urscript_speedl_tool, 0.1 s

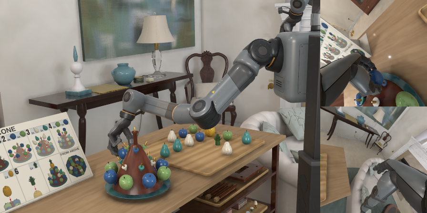R 614 140 1889, 0 100 0, -4 0 100, 96, tips 17 -13 122, 29 106 123, 6 107 125, -18 107 121. L -173 531 1491, 21 89 -41, 92 -32 -23, 43, tips 17 -15 124, 26 -74 125, 6 -74 124, -13 -42 57. Base. Camera 645, -1 23 97, 100 4 0

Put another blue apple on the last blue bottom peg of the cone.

speedl(in_tool([0.000, 0.000, 0.000, 0.00, 0.00, 0.00]), a=5) # right
rq_move(0) # right
set_thumb([0.000, 0.000, 0.000]) # right
set_index([0.000, 0.000, 0.000]) # right
set_middle([0.000, 0.000, 0.000]) # right
set_ring([0.000, 0.000, 0.000]) # right
speedl(in_tool([0.009, -0.003, 0.069, -0.04, 0.00, 0.01]), a=5) # left
rq_move(181) # left
set_thumb([0.000, 0.000, 0.000]) # left
set_index([0.000, 0.000, 0.000]) # left
set_middle([0.000, 0.000, 0.000]) # left
set_ring([0.000, 0.000, 0.000]) # left
set_base([0.000, 0.000, 0.00])
